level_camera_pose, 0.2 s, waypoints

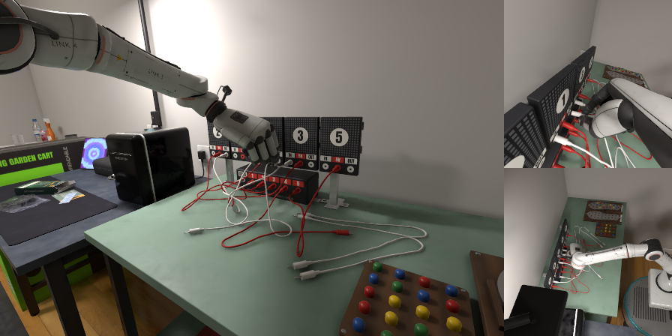R 35 187 693, 30 91 30, 80 -7 -59, 0, tips 32 65 174, 30 84 180, 9 62 104, -14 58 93, -30 56 83. Base. Camera 1097, -2 28 96, 100 6 0
R509547423530591530580493441000t500500500i500500500m500500500r500500500l500500500 B500500500

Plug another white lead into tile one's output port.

R509547424530591530580493441000t502519492i499482494
